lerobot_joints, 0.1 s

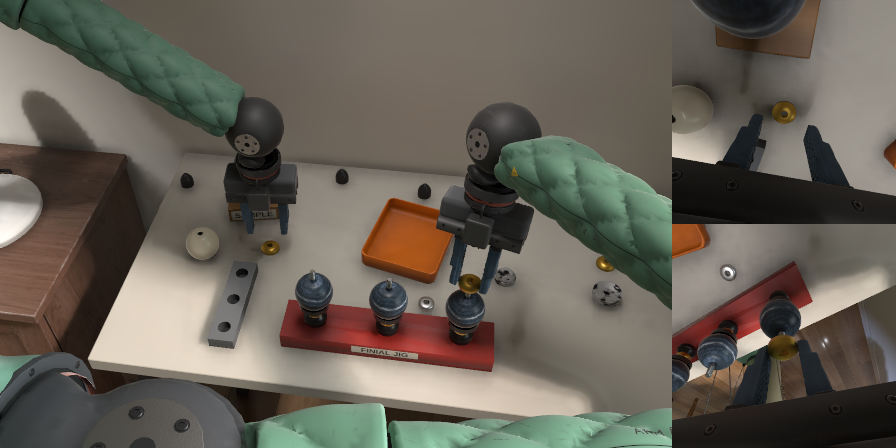R joints 86 75 -93 122 -83 93 -125, 566 -415 168, -26 4 -97, -15 -99 0, 31. L joints 103 15 -125 104 96 -57 97, 688 -66 58, 0 0 -100, 23 -97 0, 46. Torso joints 712. Base. Camera -78 -430 913, 67 21 -71, 28 -96 -2
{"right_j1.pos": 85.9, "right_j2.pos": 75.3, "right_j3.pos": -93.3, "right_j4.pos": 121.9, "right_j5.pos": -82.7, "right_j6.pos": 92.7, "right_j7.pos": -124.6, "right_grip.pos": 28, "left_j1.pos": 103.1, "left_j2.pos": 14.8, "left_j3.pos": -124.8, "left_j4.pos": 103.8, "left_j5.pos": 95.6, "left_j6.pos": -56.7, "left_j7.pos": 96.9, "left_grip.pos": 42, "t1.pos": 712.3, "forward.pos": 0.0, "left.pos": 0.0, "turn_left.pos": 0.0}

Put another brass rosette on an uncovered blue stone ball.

{"right_j1.pos": 85.5, "right_j2.pos": 75.3, "right_j3.pos": -93.4, "right_j4.pos": 121.8, "right_j5.pos": -83.0, "right_j6.pos": 92.3, "right_j7.pos": -124.6, "right_grip.pos": 19, "left_j1.pos": 103.1, "left_j2.pos": 14.8, "left_j3.pos": -124.8, "left_j4.pos": 103.8, "left_j5.pos": 95.6, "left_j6.pos": -56.7, "left_j7.pos": 96.9, "left_grip.pos": 42, "t1.pos": 712.2, "forward.pos": 0.0, "left.pos": 0.0, "turn_left.pos": 0.0}
